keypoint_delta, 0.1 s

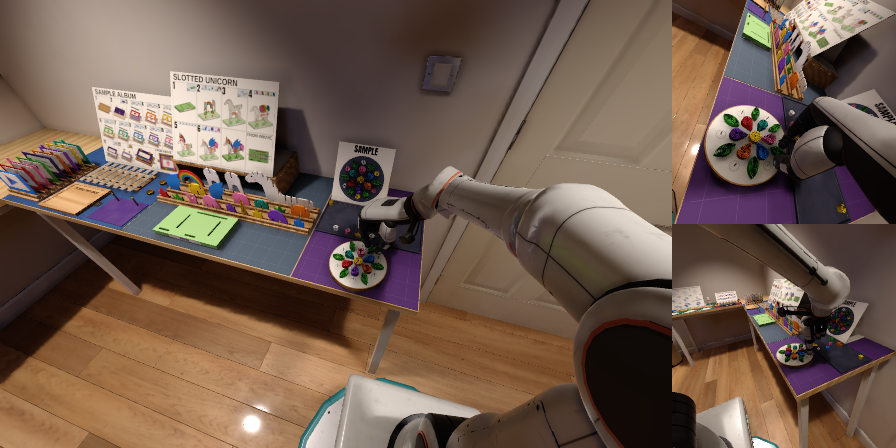R 111 562 461, 0 100 0, -73 0 68, 2, tips 20 51 177, 23 87 178, 9 62 98, -14 58 88, -30 57 79. Camera 611, 0 71 70, 100 0 0

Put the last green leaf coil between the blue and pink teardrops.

R500505501503501497497501503t500498500i499502500m500500500r500500500l500500500
